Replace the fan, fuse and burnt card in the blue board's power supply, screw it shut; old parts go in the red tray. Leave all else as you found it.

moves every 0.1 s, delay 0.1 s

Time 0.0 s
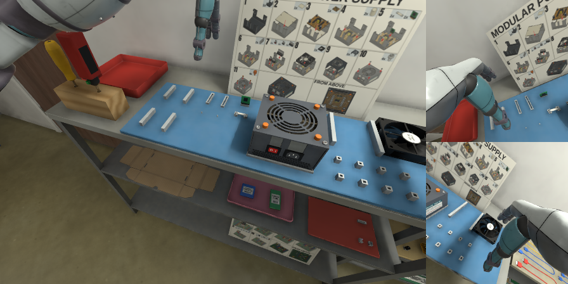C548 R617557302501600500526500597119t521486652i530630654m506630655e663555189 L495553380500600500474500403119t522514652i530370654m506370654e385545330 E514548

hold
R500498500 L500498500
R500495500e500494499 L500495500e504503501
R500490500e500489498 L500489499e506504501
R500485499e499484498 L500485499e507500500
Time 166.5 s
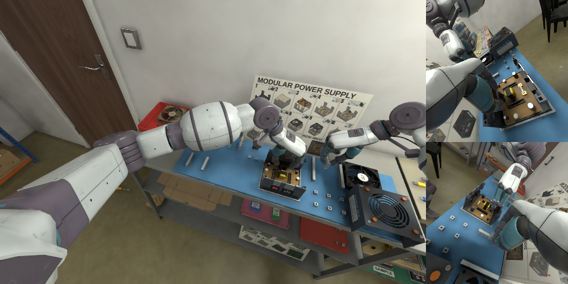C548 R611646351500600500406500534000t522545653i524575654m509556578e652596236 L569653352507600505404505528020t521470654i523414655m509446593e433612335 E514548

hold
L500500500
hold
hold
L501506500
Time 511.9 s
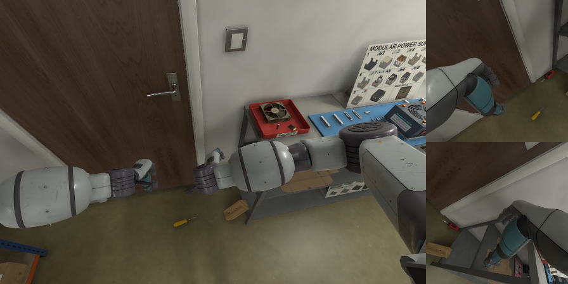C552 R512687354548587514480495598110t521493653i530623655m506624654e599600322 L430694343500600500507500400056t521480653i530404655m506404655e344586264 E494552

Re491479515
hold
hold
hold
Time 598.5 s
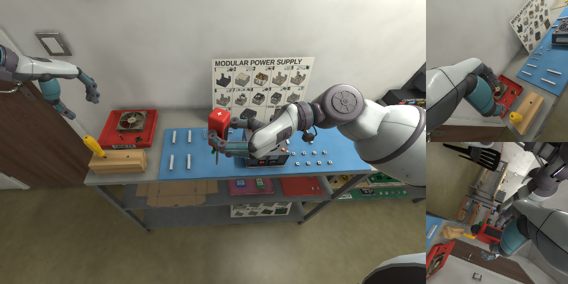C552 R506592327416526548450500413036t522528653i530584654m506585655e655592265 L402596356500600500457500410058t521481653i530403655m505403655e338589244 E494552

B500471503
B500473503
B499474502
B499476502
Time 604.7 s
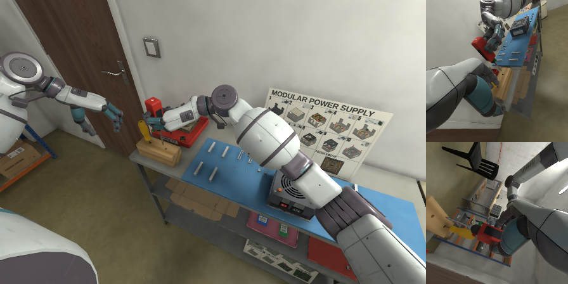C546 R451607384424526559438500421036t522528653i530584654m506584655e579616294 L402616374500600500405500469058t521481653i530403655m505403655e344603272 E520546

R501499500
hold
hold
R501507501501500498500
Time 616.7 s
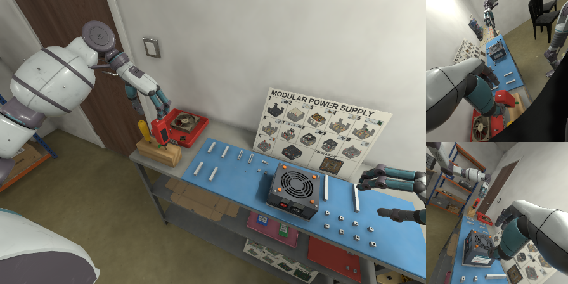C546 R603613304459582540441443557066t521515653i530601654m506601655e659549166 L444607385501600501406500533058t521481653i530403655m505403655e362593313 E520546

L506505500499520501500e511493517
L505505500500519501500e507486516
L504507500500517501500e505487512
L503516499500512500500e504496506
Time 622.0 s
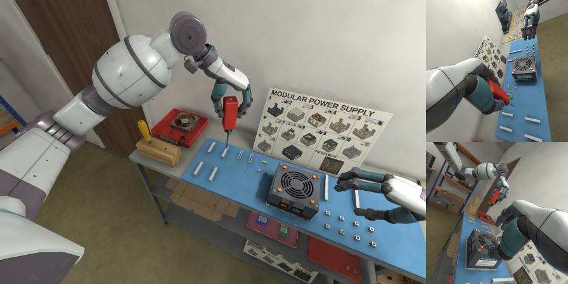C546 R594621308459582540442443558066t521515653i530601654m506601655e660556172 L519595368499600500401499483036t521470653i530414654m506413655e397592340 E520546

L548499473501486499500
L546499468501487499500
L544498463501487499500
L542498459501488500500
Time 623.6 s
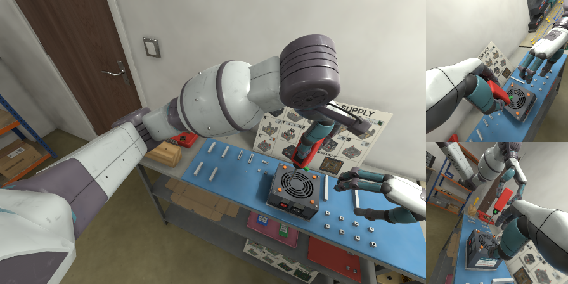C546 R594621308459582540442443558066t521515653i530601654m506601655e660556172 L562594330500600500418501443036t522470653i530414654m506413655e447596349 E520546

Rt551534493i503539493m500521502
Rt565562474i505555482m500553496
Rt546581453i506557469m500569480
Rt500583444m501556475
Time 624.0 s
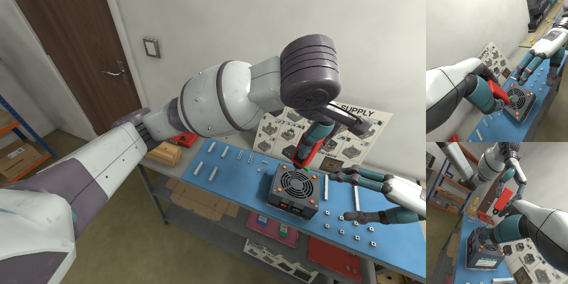C546 R594621308459582540442443558062t593574629i535659637m506655651e660556172 L562594330500600500418501443036t522470653i530414654m506413655e446596349 E520546

Rt481554462i502517484
Rt485520487i501503496m501513489
Rt495500503i501495505m500496503
Rt495490513i502488512m500439525
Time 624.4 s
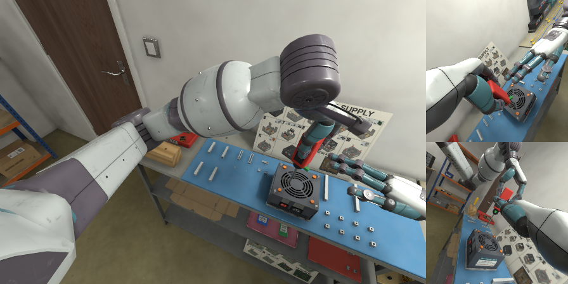C546 R594621308459582540442443558034t578625593i537674623m507685631e660556172 L562594330500600500418501443036t522470653i530414654m506413655e446596349 E520546

Rt485482519i503473521m500380500
Rt474477519i502470520m501383448 Lt502471492
Rt472483512i501477513m502433430
Rt482488507
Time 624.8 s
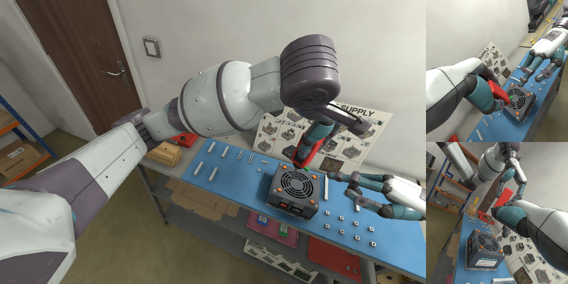C546 R594621308459582540442443558000t551602617i540641647m508551599e660556172 L562594330500600500418501443036t522470653i530414654m506413655e446596349 E520546

Rt494497499i500495503
Rt500497500m500500492
R498500500t500498499i500498501m500501494
R489501501
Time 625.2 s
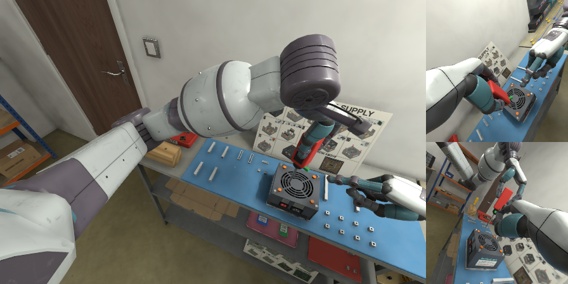C546 R594621308459582540442443558000t545597617i540636650m507549582e660556172 L562594330500600500418501443036t522470653i530414654m506413655e446596349 E520546

R479502503t499499500
R480502506
R487500508
hold
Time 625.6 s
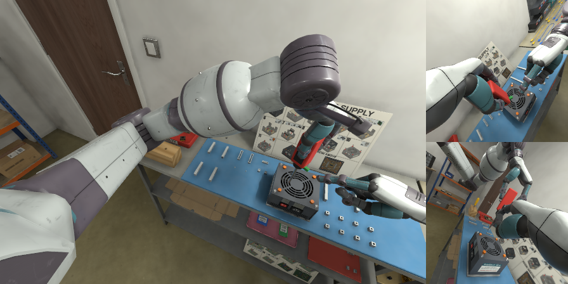C546 R587622311459582540442443558000t544596617i540636650m507550580e661559175 L562594330500600500418501443036t522470653i530414654m506413655e447596349 E520546

L500499500
R500500500
hold
hold
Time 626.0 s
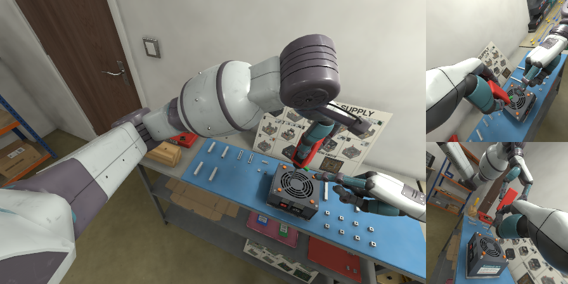C546 R587622311459582540442443558000t544596617i540636650m507550580e661560176 L562594330500600500418501443036t522470653i530414654m506413655e446596349 E520546

hold
R497500504
R494500508
R492500510
R492500511
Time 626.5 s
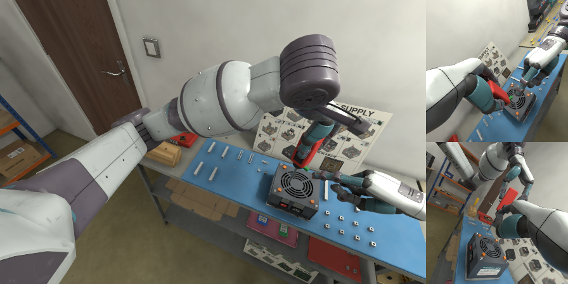C546 R585622313459582540442443558000t544596617i540636650m507550580e661562178 L562594330500600500418501443036t522470653i530414654m506413655e446596349 E520546

R492500510e502504512
R493500509
R496499506
R498499502i500503499 L501498499499500500500
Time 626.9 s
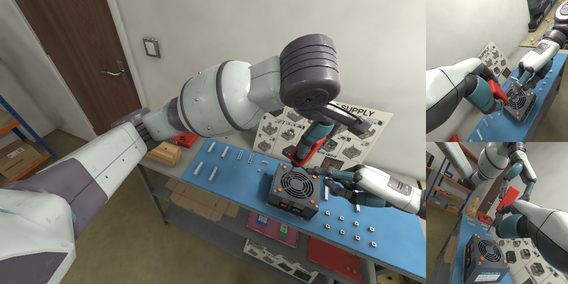C546 R582621317459582540442443558000t544596617i540634650m507550580e662563182 L562594330500600501418500442036t521470653i530414654m506414654e446596349 E520546

R504500494 L500499499
R508500488
R511500485
R510500486
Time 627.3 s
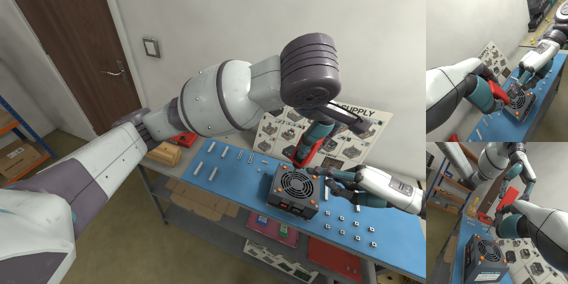C546 R584621314459582540442443558000t544596617i540637650m507550580e661561178 L562594330500600500418500442036t521470653i530414654m506414654e446596349 E520546

R506500491
hold
R500500500
hold
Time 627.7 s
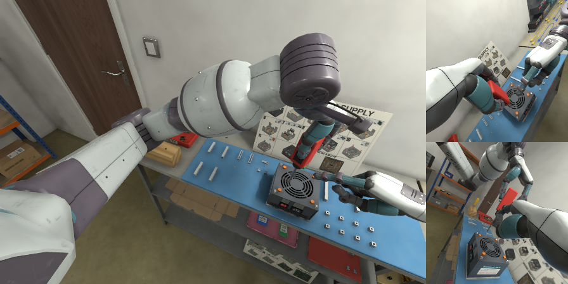C546 R586621311459582540442443558000t544596617i540637650m507550580e661559176 L562594330500600500418500442036t521470653i530414654m506414654e446596349 E520546

R502500501
R511501506499501499500
R522501514 L499499499
R534502522498502498500 L492503498
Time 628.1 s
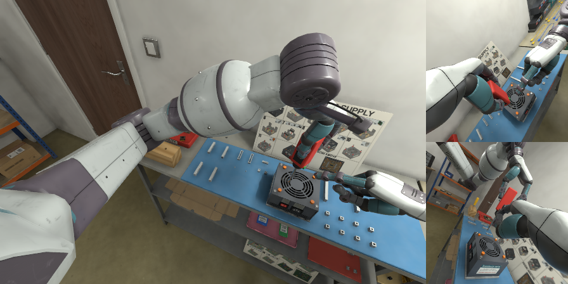C546 R589622313460583540442444559000t544596617i540637650m507550580e661560177 L562594330500600500418500442036t521470653i530414654m506414654e447596349 E520546

R541503527497503497500 L484508497501500500500
R545503530497503497500i500499500 L478512496
R545503530497503497500 L478513496
R546503530498503497500e502506521 L485513497
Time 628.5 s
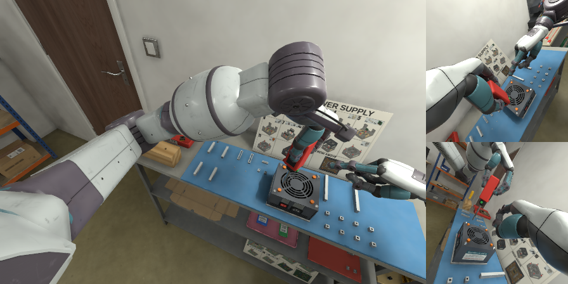C546 R606623324464585538442447562000t544596617i540636650m507550580e662563183 L555598328500600501418501443036t521470653i530414654m506414654e438600347 E520546

R545502530498503497500 L494512498
R543502528498503497500 L499508499
R537504523497502497500
R528502518498502498500
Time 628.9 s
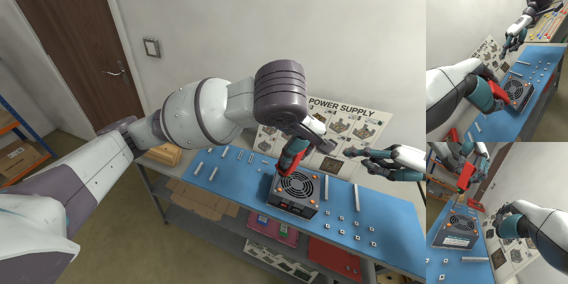C546 R625624335468587536443451566000t544596617i540636650m507550580e662567193 L553602328500600501418500443036t521470653i530414654m506414654e435602346 E520546

R519500513
R510501506
R504500502500501499500
hold
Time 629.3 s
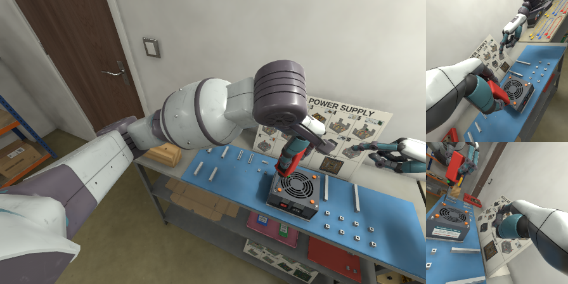C546 R632624339469588536443453567000t544596617i540636650m507550580e663568196 L553602328500600501418500443036t521470653i530414654m506414654e435602346 E520546

hold
hold
L500502500499501500500
L500505500498501500500
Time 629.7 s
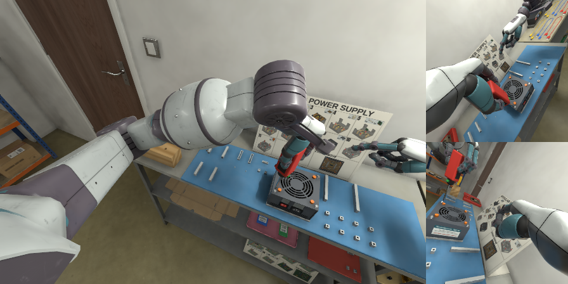C546 R632624339470588536443453568000t544596617i540636650m507550580e662568196 L553603328500600500418500443036t521470653i530414654m506414654e435602346 E520546

L500508500
L500509500
L500508500
L500509500
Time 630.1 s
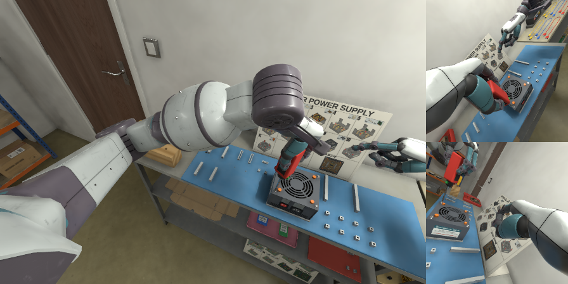C546 R632624340470588536443453568000t544596617i540636650m507550580e663568196 L553605328501600499418500443036t521470653i530414654m506414654e434603346 E520546

L500508501
hold
hold
L500507501
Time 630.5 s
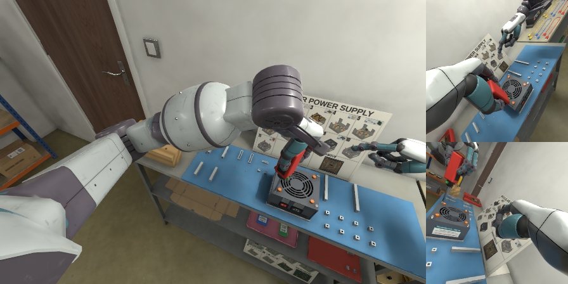C546 R632625340470588536443453568000t544596617i540636650m507550580e663568196 L553605328501600499418500443035t521470653i530414654m506414654e434604346 E520546

hold
L500506501
hold
L500506501
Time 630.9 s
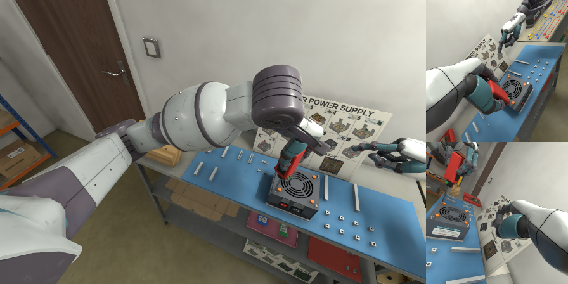C546 R632624340470588536443453568000t544596617i540636650m507550580e663568196 L553605328500600499418500443036t521470653i530414654m506414654e434604346 E520546

hold
L500507500
hold
hold
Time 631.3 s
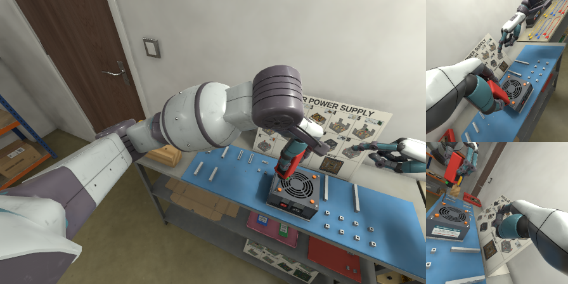C546 R632624340470588536443453568000t544596617i540636650m507550580e663568196 L553605328500600499418500443036t521470653i530414654m506414654e434604345 E520546

hold
hold
L500507501
hold
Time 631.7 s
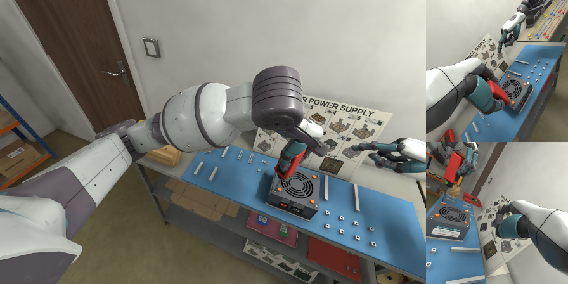C546 R632624340470588536443453568000t544596617i540636650m507550580e663568196 L553605328500600499418500443036t521470653i530414654m506414654e434604345 E520546

hold
L500507501
hold
hold
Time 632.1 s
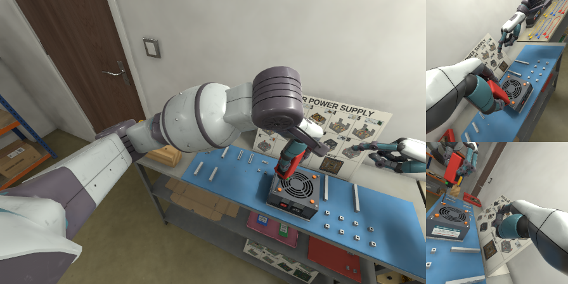C546 R632624340470588536443453568000t544596617i540636650m507550580e663568196 L553605328500600499418500443035t522470653i530414654m506414654e434604345 E520546

L499507501
hold
L500507500
Lt497471491m500507498
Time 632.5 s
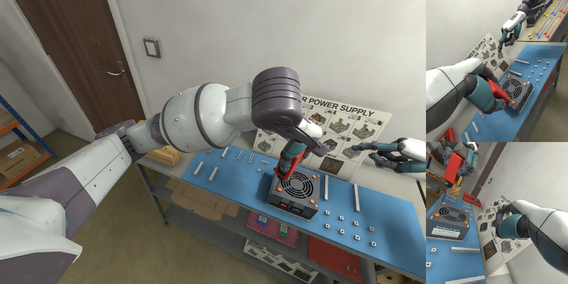C546 R632624340470588536443453568000t544596617i540636650m507550580e663568196 L553605328501600499418500442035t527470653i529413654m506416653e434604345 E520546

hold
Lt492471491i501520495
L501507499
Lt489471491i501522494
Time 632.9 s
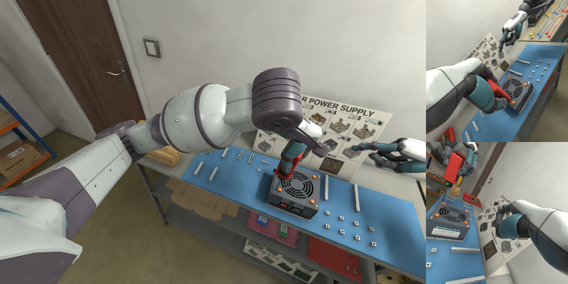C546 R632624340470588536443453568000t544596617i540636650m507550580e663568196 L553606328501600499419500441034t530470653i528412654m505418653e434604345 E520546

hold
Lt487471491m501505499
hold
L500504500t486471491
L500502500500501501500
L500501500500495501500t485471490m501505498
L501501500500488501500
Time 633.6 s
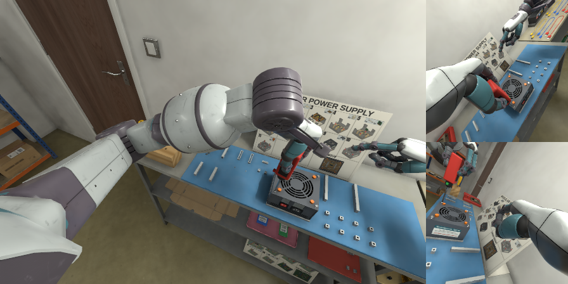C546 R632624339470588536443453568000t544596617i540636650m507550580e663568196 L553605328500600499420500440034t529470653i528412654m505417654e435604345 E520546

L501502501499484500500t485471491m501506498
L500502501500483500500e511493504
L500501501500483501500t490472491i501521495m501509497e509483509
L500501501500484501500e509478511
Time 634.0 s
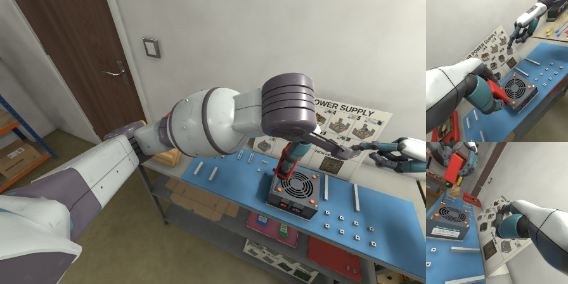C546 R632624340470588536443453568000t544596617i540636650m507550580e662568196 L553605328501600499437500422036t519470653i529414654m506413655e441602347 E520546

L500501501500490501500t497472491i501518495m501511496
hold
Lt502471492
hold
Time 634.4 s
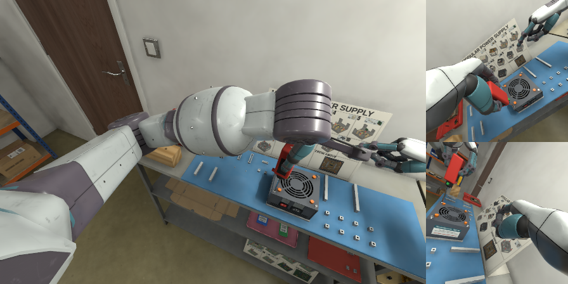C546 R632625340470588536443453568000t544596617i540636650m507550580e662568196 L553606329501600499448500415036t514470653i531416654m507412654e443599348 E520546

Le498498501
L500501500499498500500t503471492i499516496e499494503
L500501500499496500500e501491505
L500501500500495500500t504471492e502490505
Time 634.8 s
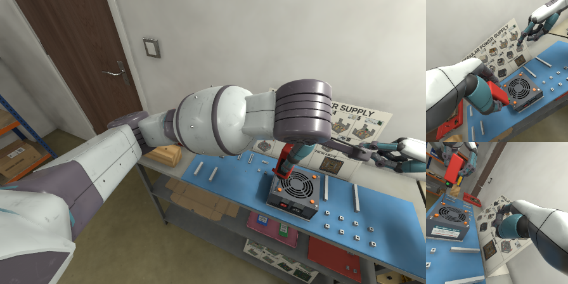C546 R632624340470588536443453568000t544596617i540636650m507550580e663568196 L553606329501600499450499414036t515470653i531416654m507412654e443597349 E520546

L500501500500495501500e503490505
L500501500500496501500t506471492
hold
hold
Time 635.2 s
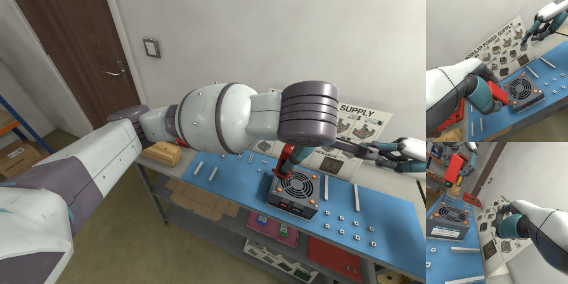C546 R632624340470588536443453568000t544596617i540636650m507550580e663568196 L553605329501600499455500411036t516470653i531416654m507412654e444594351 E520546

Lt506470492m499512497
hold
L500500500500501500500e496493503
L500498500500503500500t507470491e494487505
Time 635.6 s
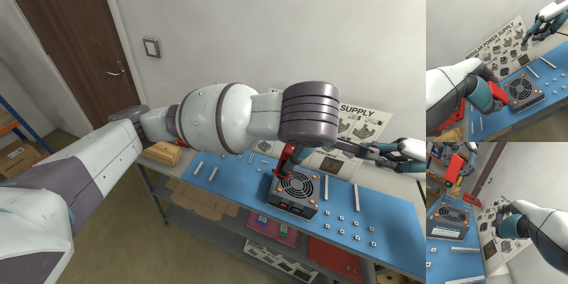C546 R632624340470588536443453568000t544596617i540636650m507550580e663568196 L553605328501600499455500411036t517471653i531415654m506413654e444593351 E520546

L500497500500504500500e493484506
L500496500499503500500e494484506
L500493500499502500500e495482506
L500493499e497483505
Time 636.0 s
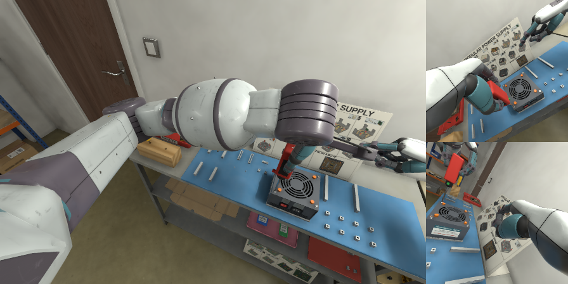C546 R632624339470588536443453568000t544596617i540636650m507550580e663568195 L553604328501600499451499413036t520470653i531415655m506413655e441586353 E520546

L500494500500501500500e498489503
Le499496501
hold
hold
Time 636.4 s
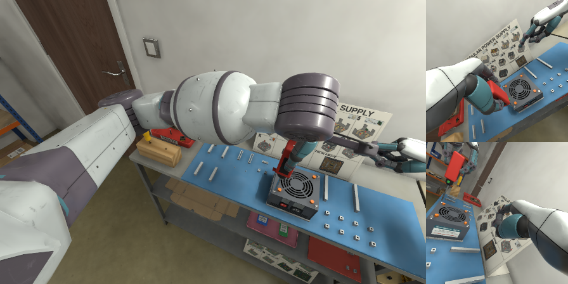C546 R632624340470588536443453568000t544596617i540636650m507550580e663568196 L553603328500600499450499413036t520470653i531414655m506413655e441584354 E520546

L500491501500501500500e499484505
L502484504500502500500t505471491e497471508
L507485515500507500500e491473507
L512493526500512500500e486487502
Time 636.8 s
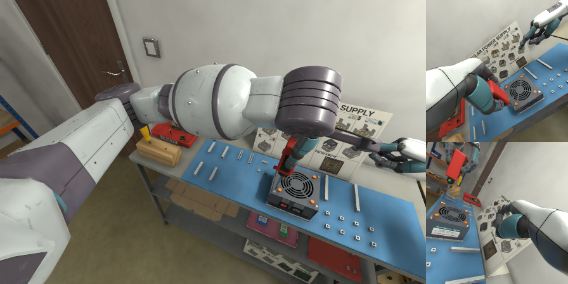C546 R632624340470588536443453568000t544596617i540636650m507550580e663568196 L554599330500600499448500415036t521470653i531414655m506414655e439575356 E520546

L516499535500516500500e485496500
L517499538500517500500i499518494e487500499
L517500538499517499500e491507498
L516500535499517499500e494508498
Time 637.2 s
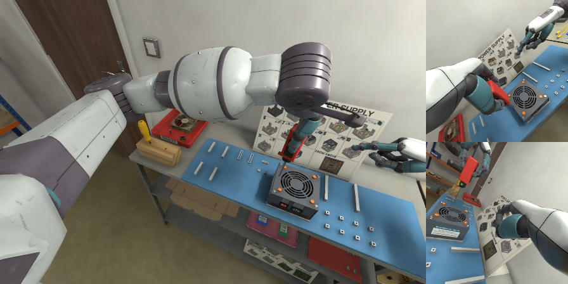C546 R632624340470588536443453568000t544596617i540636650m507550580e663568196 L560599343499600499430499428036t521470653i530414655m506414655e435575356 E520546

L514501530500514499500e497505499
L511502524501511499500e498501499
L507507514500507499500
L503509507
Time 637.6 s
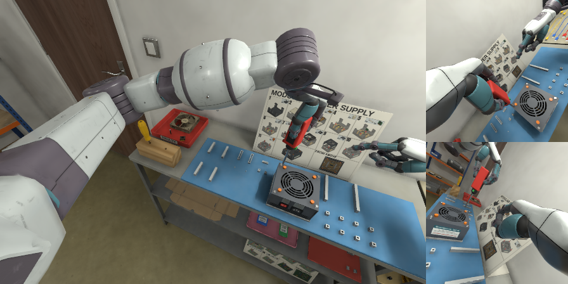C546 R632624339470588536443453568000t544596617i540636650m507550580e662568195 L565599354499600499419498441036t522470653i530414654m506414655e434576356 E520546

L500507502
hold
hold
L500500500501500500500
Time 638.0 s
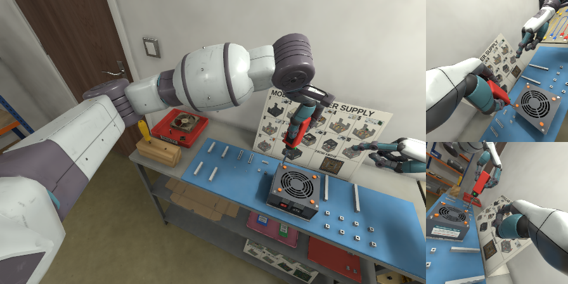C546 R632624339470588536443453568000t544596617i540636650m507550580e663568196 L566602356500600498418499443036t522470653i530414654m506414655e434577355 E520546

hold
hold
hold
L500502500501500500500
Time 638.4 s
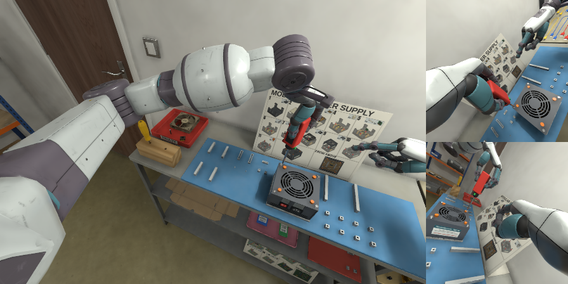C546 R632624339470588536443453568000t544596617i540636650m507550580e662568196 L566602356500600499418499443036t522470653i530414654m506414655e434577355 E520546

L499505501502500500500
L499508501
L500509501
L500509500
